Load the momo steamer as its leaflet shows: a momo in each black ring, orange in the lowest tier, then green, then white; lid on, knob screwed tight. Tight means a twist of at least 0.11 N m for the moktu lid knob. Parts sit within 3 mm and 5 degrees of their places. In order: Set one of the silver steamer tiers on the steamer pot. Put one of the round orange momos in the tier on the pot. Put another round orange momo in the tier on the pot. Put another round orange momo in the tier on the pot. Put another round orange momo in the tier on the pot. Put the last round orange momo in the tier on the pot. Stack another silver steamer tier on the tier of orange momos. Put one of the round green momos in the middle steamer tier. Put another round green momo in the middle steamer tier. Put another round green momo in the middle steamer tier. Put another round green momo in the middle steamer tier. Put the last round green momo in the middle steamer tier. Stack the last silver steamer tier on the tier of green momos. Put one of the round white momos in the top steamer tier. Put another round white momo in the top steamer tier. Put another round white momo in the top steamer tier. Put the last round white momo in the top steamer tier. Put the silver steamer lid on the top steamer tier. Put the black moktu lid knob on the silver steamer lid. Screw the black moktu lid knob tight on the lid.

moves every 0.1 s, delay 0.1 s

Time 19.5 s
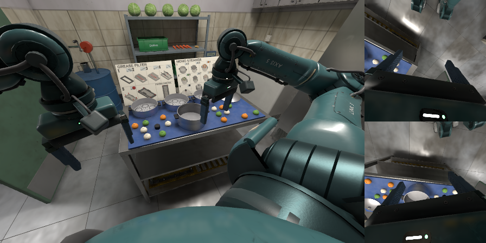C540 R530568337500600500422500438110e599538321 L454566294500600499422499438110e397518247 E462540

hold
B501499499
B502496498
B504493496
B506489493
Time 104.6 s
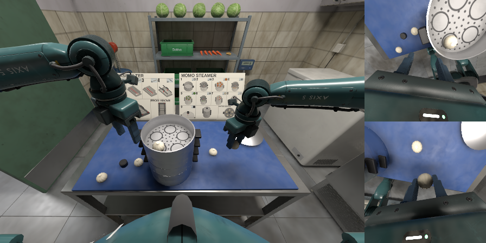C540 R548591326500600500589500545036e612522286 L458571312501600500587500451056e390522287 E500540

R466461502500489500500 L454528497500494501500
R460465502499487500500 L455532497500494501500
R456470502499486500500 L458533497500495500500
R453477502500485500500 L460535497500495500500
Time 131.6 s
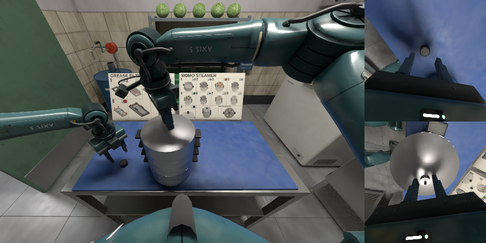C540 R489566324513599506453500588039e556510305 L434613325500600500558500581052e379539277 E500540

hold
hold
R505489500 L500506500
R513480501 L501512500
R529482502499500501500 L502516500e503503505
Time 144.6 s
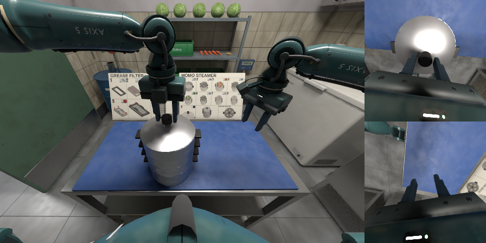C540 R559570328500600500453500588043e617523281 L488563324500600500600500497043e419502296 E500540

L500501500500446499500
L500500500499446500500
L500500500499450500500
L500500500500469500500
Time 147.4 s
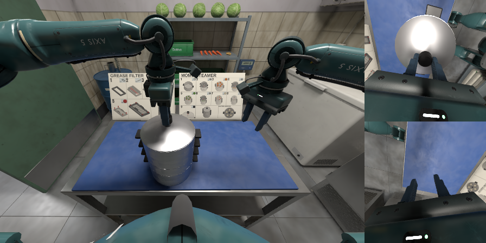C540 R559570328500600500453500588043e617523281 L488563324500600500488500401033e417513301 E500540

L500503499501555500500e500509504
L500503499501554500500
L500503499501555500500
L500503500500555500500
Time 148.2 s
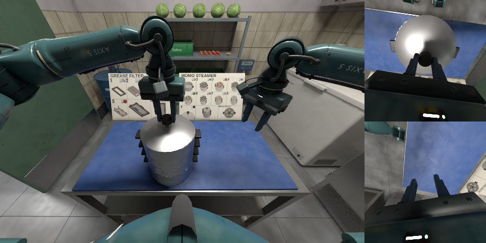C540 R559570328500600500453500588043e617523281 L488563324500600500402500522033e417522304 E500540

L500503500501551501500
L499503500500532501500
hold
hold
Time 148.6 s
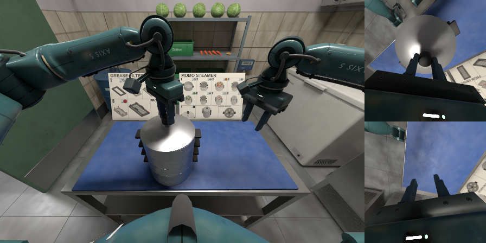C540 R559570328500600500453500588043e617523281 L488563324501600500438501578033e417525305 E500540

hold
L499501500500500501510
L499500500
hold
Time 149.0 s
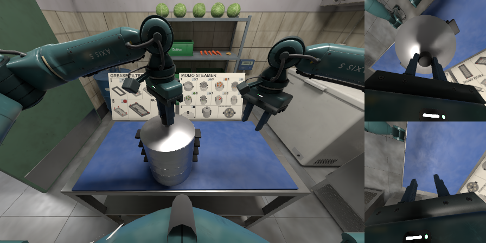C540 R559570328500600500453500588043e617523281 L488563324500600500439500579042e417525305 E500540

L501499500500499500500
L500500500500492500500
L500500500500483500500
L500500500500467500500e499493498
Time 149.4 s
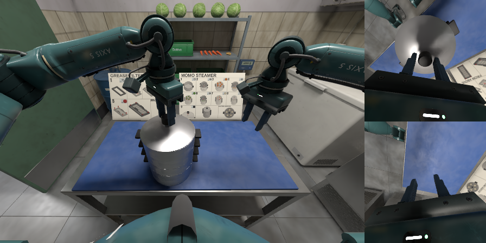C540 R559570328500600500453500588043e617523281 L488563324500600500432500574043e417524305 E500540

L500500500500453500500
L500500500500447500500
L500501500500446499500e499491497
L500500500500446499500
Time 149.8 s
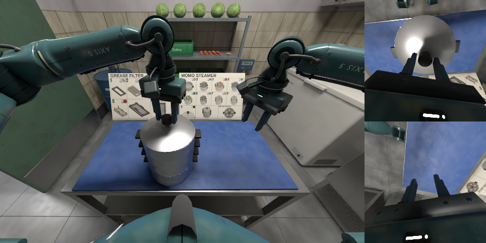C540 R559570328500600500453500588043e617523281 L488563324500600500401500511043e417521304 E500540

L500500500500446499500
L500500500500446500500
L500500500499446500500e500488496
L501499500499446499500
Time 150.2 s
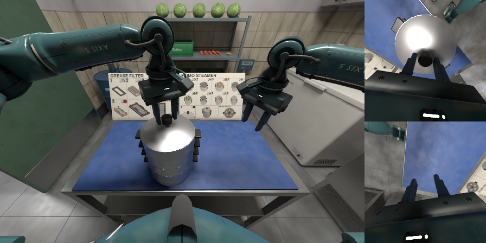C540 R559570328500600500453500588043e617523281 L488563324500600501418500442043e417518303 E500540

L500499500500446499500
L500500500500446500500
L500500500500446500500e501488495
L500500500500447499500
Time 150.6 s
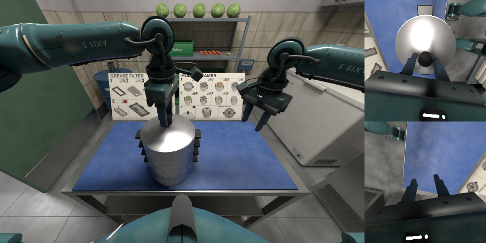C540 R559570328500600500453500588043e617524281 L488563324500600500488500401043e417514302 E500540

L500500499500446499500
L500500500499446500500e502487494
L500500500499446500500
L500500500500446500500
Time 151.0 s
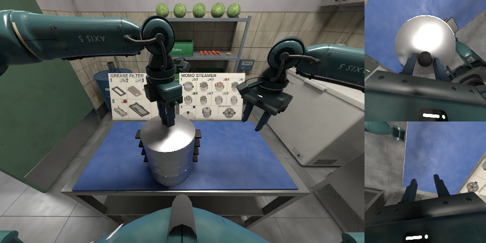C540 R559570328500600500453500588043e617523281 L488563324500600500565500424043e418508299 E500540

L500500500500446499500
L500500500500447499500
L500500500500446500500e505485492
L500500500499446500500
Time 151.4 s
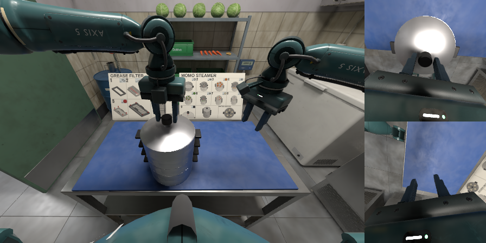C540 R559570328500600500453500588043e617523281 L488563324500600500600500496043e418503297 E500540

L500499500499446499500
L500500500500446499500
L500500500500451500500e508484491
L500500500500469500500
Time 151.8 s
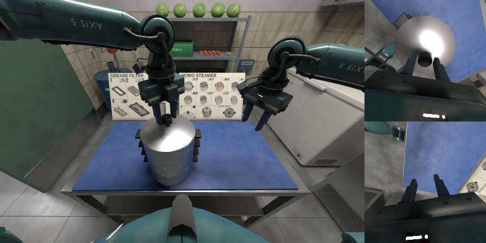C540 R559570328500600500453500588043e617523281 L488563324501600500570500572043e420497293 E500540

L500500500500489500500
L500500500
L500500500500501500482
hold
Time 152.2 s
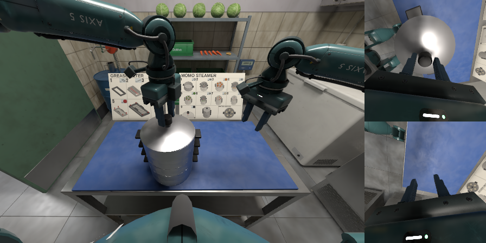C540 R559570328500600500453500588043e617523281 L488563324500600500547500588043e422494291 E500540

hold
hold
L500500500500501500500
L500502500500507500500
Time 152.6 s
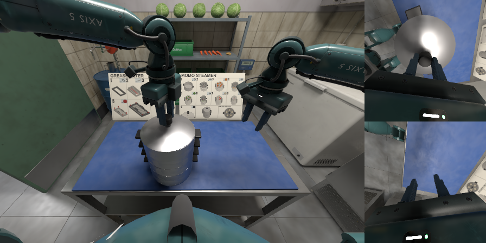C540 R559570328500600500453500588043e617523281 L488563324500600500548500588032e422494291 E500540

L500503500500517500490
L500503500500533501500
L500503500500548501500
L500503500500553501500
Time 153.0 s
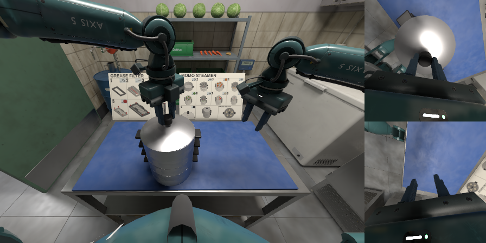C540 R559570328500600500453500588043e617523281 L488563324500600500577500564032e421496293 E500540

L500503500500555501500
L500503500500555501500
L500503500500555501500e498512507
L500503500501555501500
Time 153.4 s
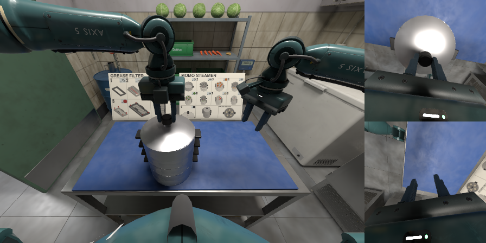C540 R559570328500600500453500588043e617523281 L488563324501600500599499487032e418503297 E500540

L500503500501555501500
L500503500501555501500
L500503500501554501500
L500503500501555501500e500511505
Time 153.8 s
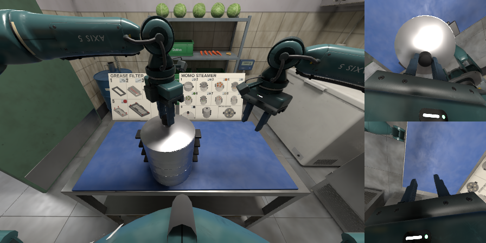C540 R559570328500600500453500588043e617524281 L488563324501600500557499418032e417509299 E500540

L500503500501555501500
L500503500501555501500
L500503500501555501500
L500503500501555501500e500509504
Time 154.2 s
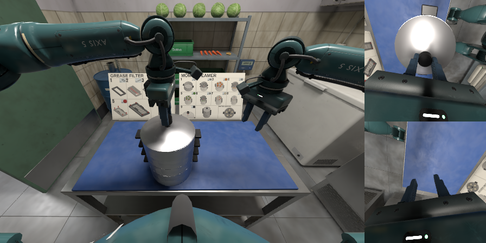C540 R559570328500600500453500588043e617523281 L488563324500600499477499403032e417514301 E500540

L500503500501554500500
L500503500501555500500
L500503500501556500500
L500503500501555500500
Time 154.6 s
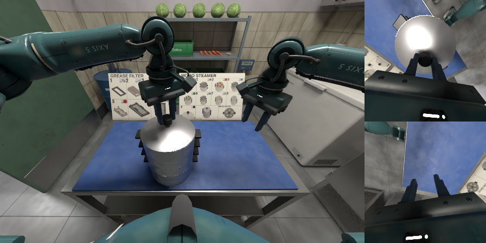C540 R559570328500600500453500588043e617524281 L488563324500600500413500451032e417518303 E500540

L500503500501554500500e499508502
L500503500501554500500
L500503500501555500500
L500503500500555500500
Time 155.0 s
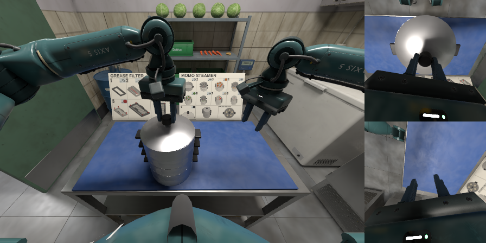C540 R559570328500600500453500588043e617523281 L488563324500600500405500531032e417522305 E500540

L499503500500551500500
L499503500500532500500
L499503500500511501500
hold
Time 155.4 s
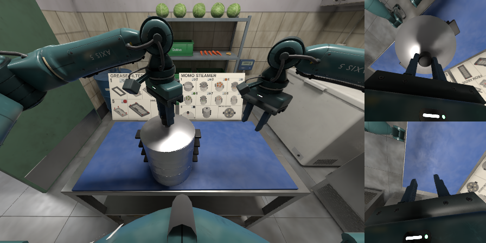C540 R559570328500600500453500588043e617523281 L488563324500600500439500579032e417525306 E500540

hold
L499501500500500500510
L499500500
L500499500
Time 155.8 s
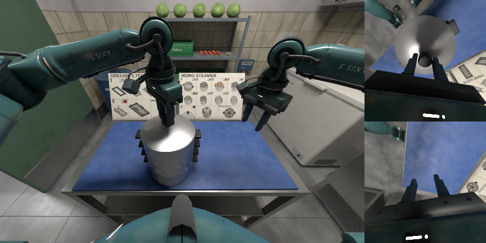C540 R559570328500600500453500588043e617523281 L488564324501600500439501579042e417526305 E500540

L501499500501499501500
L501500500500492500500e501495499
L500500500500483500500
L499500500500468500500
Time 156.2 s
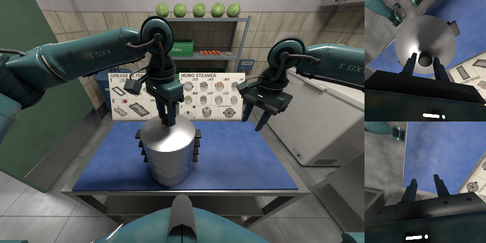C540 R559570328500600500453500588043e617523281 L488563324500600500432500573042e417524305 E500540

L500500500500454500500
L500500500500448500500
L500500500499447499500e499490497
L500500500499447499500
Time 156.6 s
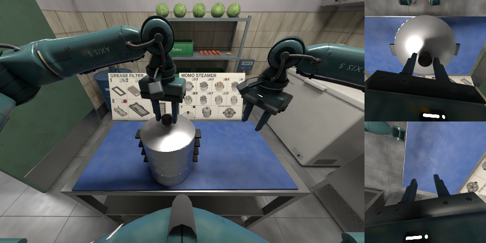C540 R559570328500600500453500588043e617523281 L488563324500600500401500513042e417522305 E500540

L500500500500447500500
L500500500500448500500
L500500500500447499500e499490496
L500500500500447499500
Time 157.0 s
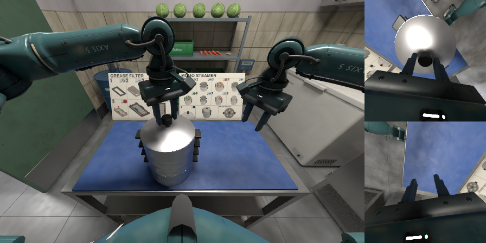C540 R559570328500600500453500588043e617523281 L488564324500600500423500436042e417518303 E500540

L500500500500448500500
L500500500499447500500e501489496
L500500500499446499500
L500500500500447499500
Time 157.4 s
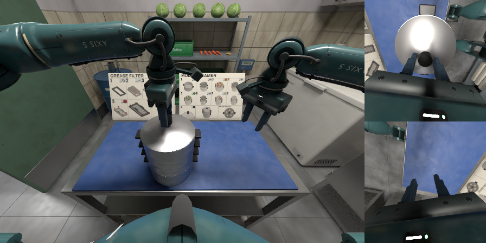C540 R559570328500600500453500588043e617524281 L488564324500600500493500400042e417514301 E500540

L500500500500447500500
L501499500500447500500e503486494
L500500500500447500500
L500500500500447499500
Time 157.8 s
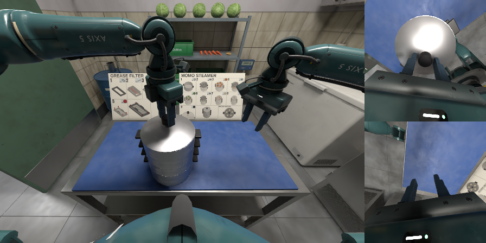C540 R559570328500600500453500588043e617523281 L488563324500600500568500426042e417509299 E500540

L500500500500447499500
L500500500499447500500e504486493
L500500500499447500500
L500499500500448500500
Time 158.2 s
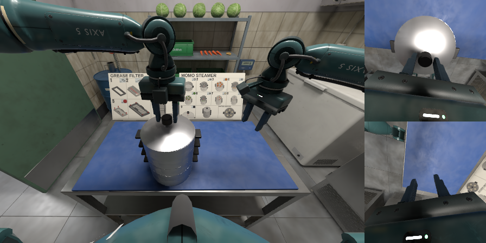C540 R559570328500600500453500588043e617523281 L488563324500600499600500500042e419503297 E500540

L500500500500451500500
L500500500500470500500
L500500500500490500500
L500500500
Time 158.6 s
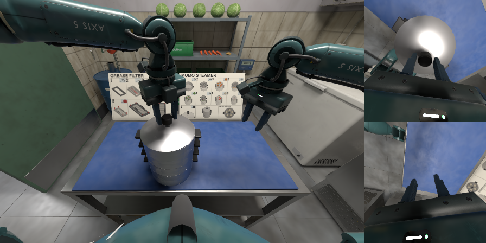C540 R559570328500600500453500588043e617523281 L488563324500600500584500554042e420499294 E500540

L500500500500500500483
hold
hold
hold
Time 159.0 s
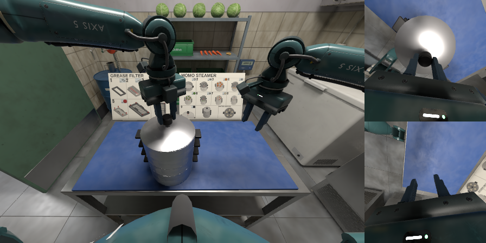C540 R559570328500600500453500588043e617523281 L488563324500600500584500554033e420498294 E500540

L500500500500502500500
L500503500500508500500
L500505500500517500490
L500505500500532500500
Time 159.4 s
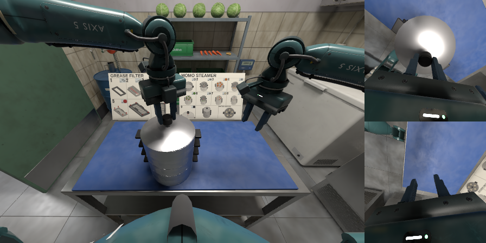C540 R559570329500600500453500588043e617523281 L488563324500600500588500547033e420499295 E500540

L500506500500546500500e496511506
L500506500500552500500
L500506500500552500500
L500505500500553500500
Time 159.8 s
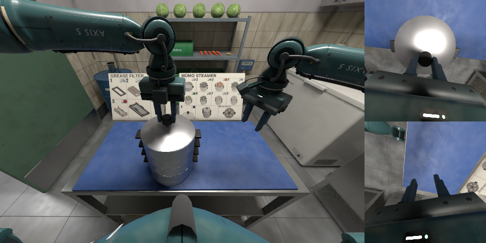C540 R559570329500600500453500588043e617524281 L488564324500600500598500481032e419503297 E500540

L500505500501553500500
L500505500501553501500
L500505500500553501500e499511505
L500505500500553501500e499510504
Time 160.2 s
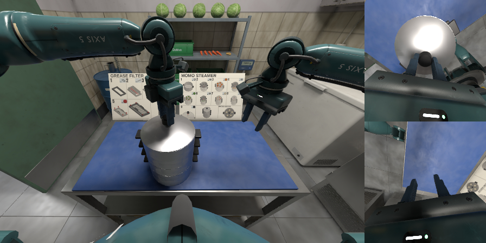C540 R559570328500600500453500588043e617523281 L488563324500600500554500416032e417509300 E500540

L500505500500553501500e499511505
L500505500501553501500e499512505
L500505500501553501500e500512505
L500505500501553501500e499511504
